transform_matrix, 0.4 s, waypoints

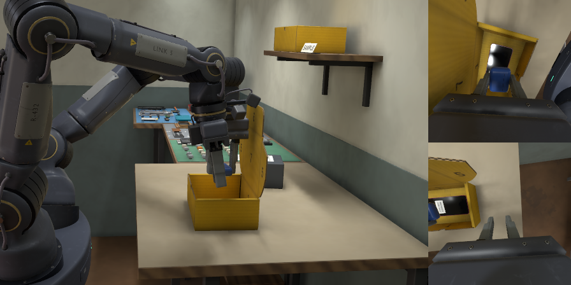R 447 -171 142, 17 -1 -98, -2 -100 1, 26. L 481 12 117, -1 0 -100, -99 -13 1, 43. Base. Camera 287 -1143 404, 15 97 -19, 99 -14 3
right matrix: 0.984 -0.021 0.175 0.447 -0.020 -1.000 -0.009 -0.171 0.175 0.005 -0.985 0.142; gripper: 0.026
left matrix: 0.129 -0.992 -0.007 0.481 -0.992 -0.129 0.002 0.012 -0.003 0.007 -1.000 0.117; gripper: 0.043
base: 0.000 0.000 0.000

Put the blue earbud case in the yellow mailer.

right matrix: 0.984 -0.021 0.175 0.447 -0.020 -1.000 -0.008 -0.171 0.175 0.005 -0.985 0.142
left matrix: 0.129 -0.992 -0.003 0.485 -0.992 -0.129 -0.002 -0.020 0.002 0.003 -1.000 0.108; gripper: 0.039
